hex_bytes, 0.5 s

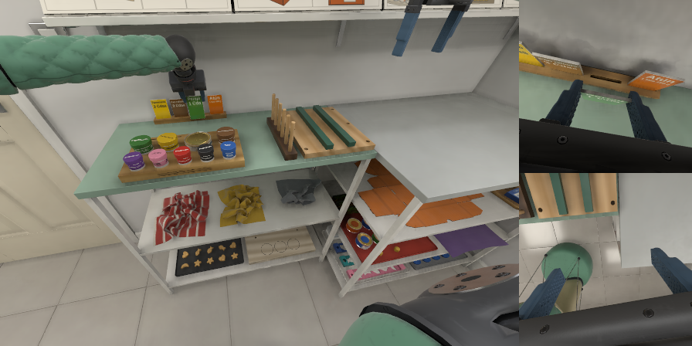R 357 89 516, 0 100 0, 94 0 34, 110. L -249 294 750, -12 82 56, 98 1 20, 57. Base. Camera 398, 0 67 74, 100 0 0

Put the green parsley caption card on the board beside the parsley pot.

7FD7FA7FC8008008000004A040459D804826800904800800800
